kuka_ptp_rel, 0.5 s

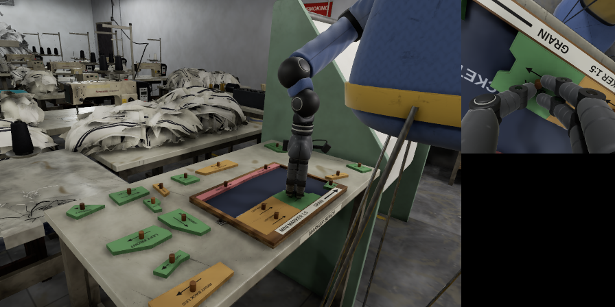R joints 72 50 -117 133 -65 -34 51, 388 -237 42, -2 1 -100, -44 90 2, 2, tips 0 -14 177, 15 13 179, -15 8 177. Torso joints 902. Base. Camera 47 505 427, 59 -73 -33, -76 -64 5

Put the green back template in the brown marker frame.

PTP_REL {A1 -0.09, A2 0.02, A3 0.00, A4 -0.10, A5 0.10, A6 -0.03, A7 -0.15}
GRIP(13.0)
SET_thumb({thumb_x 0.0, thumb_y -6.7, thumb_z 0.4})
SET_index({index_x 0.0, index_y 5.9, index_z 0.0})
SET_middle({middle_x 0.0, middle_y 5.2, middle_z 0.0})
